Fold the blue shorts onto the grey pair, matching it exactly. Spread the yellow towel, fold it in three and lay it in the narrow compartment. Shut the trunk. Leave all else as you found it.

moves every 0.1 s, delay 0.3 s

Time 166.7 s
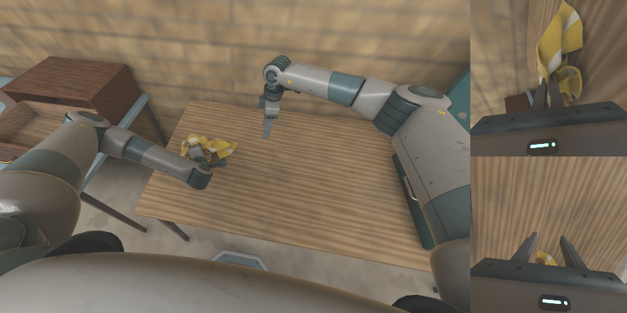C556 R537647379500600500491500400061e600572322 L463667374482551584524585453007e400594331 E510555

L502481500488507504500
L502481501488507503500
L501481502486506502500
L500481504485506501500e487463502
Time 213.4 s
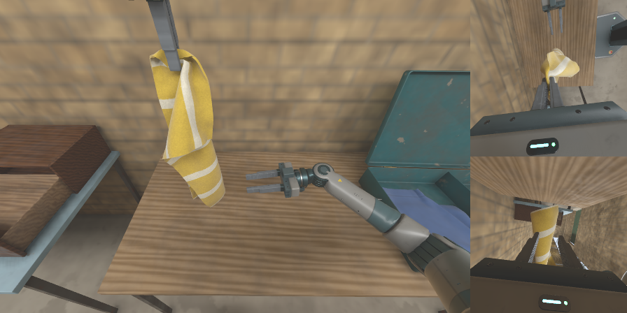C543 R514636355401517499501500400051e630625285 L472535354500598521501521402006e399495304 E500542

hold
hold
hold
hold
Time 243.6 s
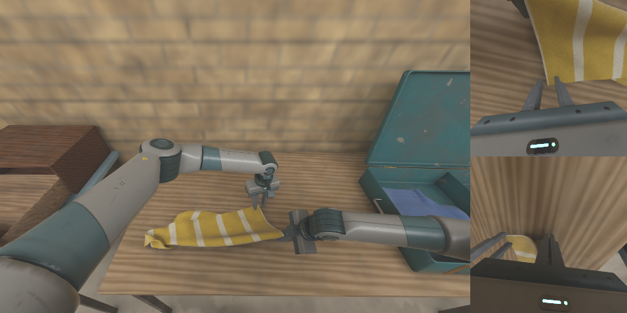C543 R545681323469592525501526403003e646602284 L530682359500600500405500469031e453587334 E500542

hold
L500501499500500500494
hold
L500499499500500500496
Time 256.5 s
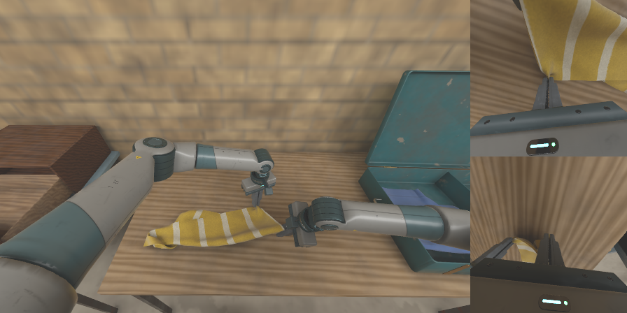C543 R545673326473594522501523403003e645598290 L525678361500600501409500458003e447585335 E500542

R499469507497501496500 L479470502500487500500
R499468508498501495500 L478468501500487500500e479478503
R498466509498501494500 L477467499500487499500e476479502
R497465510499501494500 L476465498500487498500
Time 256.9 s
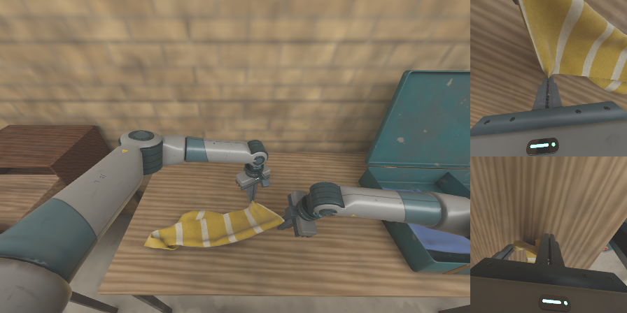C543 R545664328477595519501519402003e642592296 L519669362500600500415500447003e439579336 E500542

R494463510500501494500 L474464496500487497500
R492462511500501493500 L473463496500487497500
R490461511500501493500 L472462495501486497500
R490461511500502493500 L471461496501486497500
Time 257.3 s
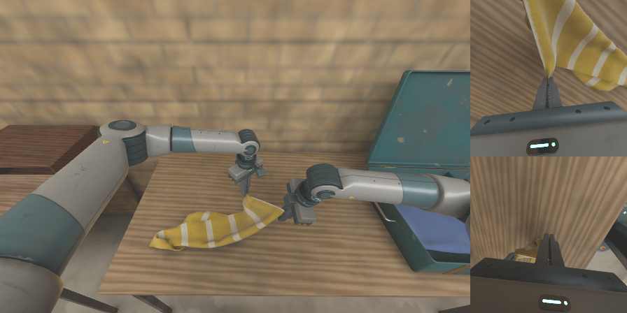C543 R545654331482597517501517401003e639588302 L513660362501600501423501436003e432574336 E500542

R489460511500502493500 L471461495501486496500
R487459511500502492500 L471460494500486496500
R486458511500501492500e468469529 L471459493500485496500e464478490
R485458510500501492500 L471458494501485496500
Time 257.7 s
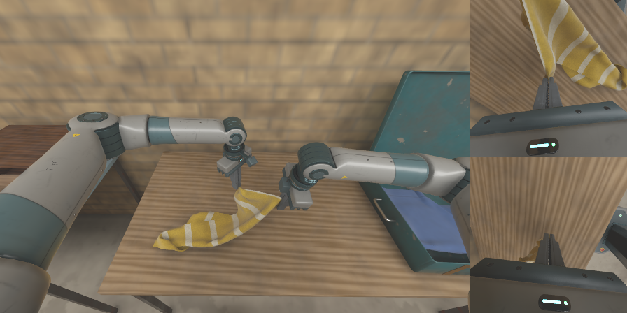C543 R542640336491598517501517401003e631579313 L503645361505600503436505424003e417566334 E500542

R486457509501501492500 L472456494501485496500
R487456507501501493500e471459521 L474456493501485496500e479488491
R489456506500501493500e474446516 L477455493500485496500e473478487
R490455505500502493500e476437511 L479455493500485496500e474475487
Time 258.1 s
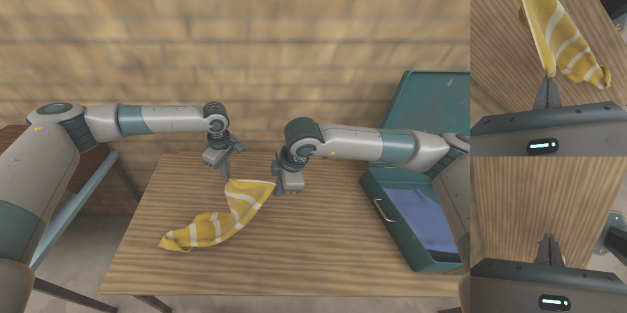C543 R538626340500599517501517401003e620568322 L493632359510599505450509414003e404558330 E500542

R491455503500502494500e476444508 L481454494501487496500
R491455502500501494500e478445504 L483454493501490497500
R492456502500501495500e480447500 L485454492501492498500
R493456502500501495500e480445497 L486454492500493498500
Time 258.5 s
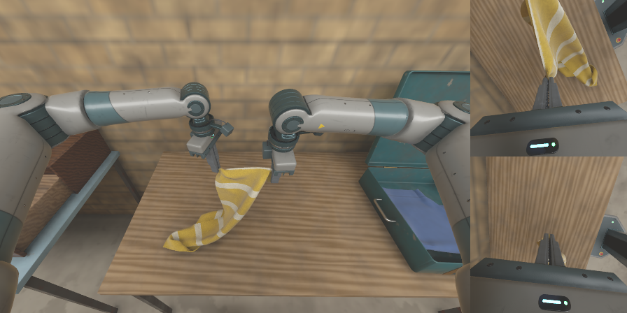C543 R535614342508598517501517401003e614554326 L486619357513599508464512407003e397552326 E500542

R493456501500501495500e481447494 L487455492500493498500
R494457501500501495500e481452493 L487455491500494498500
R494458501500501495500e480453491 L488455491501494498500
R494459501500501495500e481457490 L488456491501494498500
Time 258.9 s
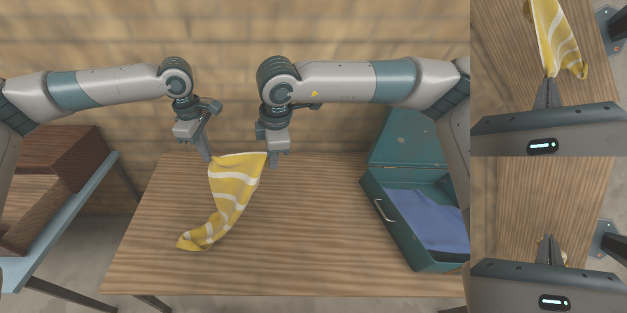C543 R532599343514597517500517401003e607535326 L481604355515598510475514404003e391544322 E500542

R494459500500501495500e481459489 L490457491500494498500
R495461500501501496500e481459486 L491458490500494498500
R495462500501501496500e482463486 L492459491500495498500
R496463500500501496500e482464485 L493460491501495498500
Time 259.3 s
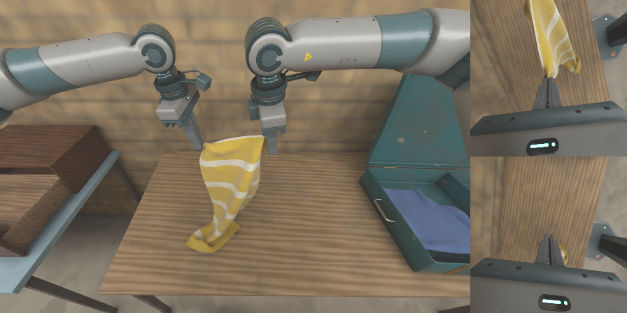C543 R529584344521596517501517401003e599515322 L476587353517598513483515403003e386535317 E500542

R496465500500501496500e482466484 L494462491501495498500
R497466500500500496500e483469485 L495463491500495498500
R497468499501500496500e484471484 L496465491500495499500
R497470499e484472484 L497467491500496499500
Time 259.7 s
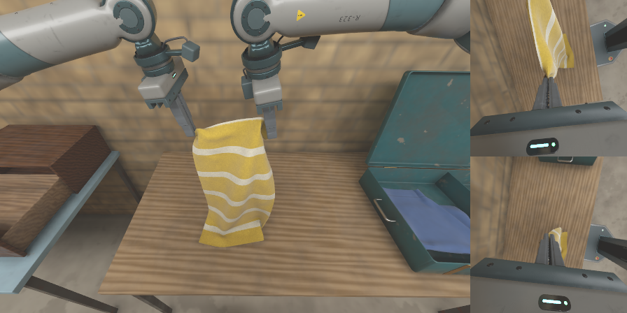C543 R528572344525595517500517402003e595505318 L474575350518597514488516402003e384530314 E500542

R498472499500501497500e485476485 L498469492501496499500
R498474499500501497500e485477485 L498471492501496499500
R499476499500501497500e485478484 L499473493
R499477499e486481486 L499475493500497499500
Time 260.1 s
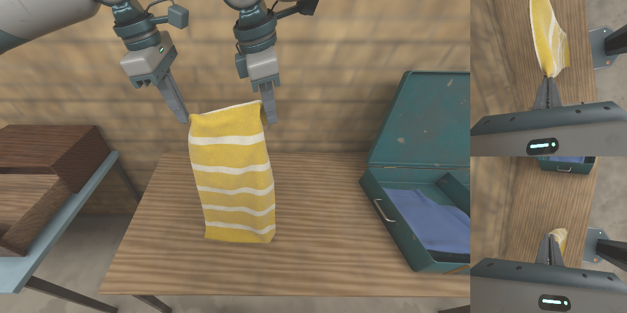C543 R527562345530594517501517402003e589494313 L472563348519597515494516402003e383524311 E500542

R499479498501500498500 L500477494500497499500
R499482498500500498500 L501480494
R500488498 L501486496500498499500
hold
